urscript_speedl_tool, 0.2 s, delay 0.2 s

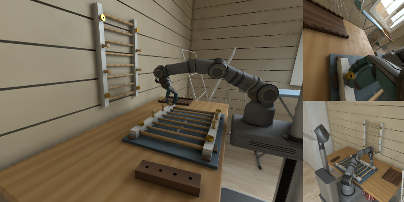R 125 246 930, -13 99 -3, 97 13 22, 18, tips 13 23 105, 20 53 105, 6 54 106. Base. Camera 309, 0 24 97, 100 0 0

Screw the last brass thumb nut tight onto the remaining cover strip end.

speedl(in_tool([0.000, 0.000, 0.000, -0.01, -0.01, 0.01]), a=5)
rq_move(245)
set_thumb([0.000, 0.000, 0.000])
set_index([0.000, 0.000, 0.000])
set_middle([0.000, 0.000, 0.000])
set_base([0.000, 0.000, 0.00])
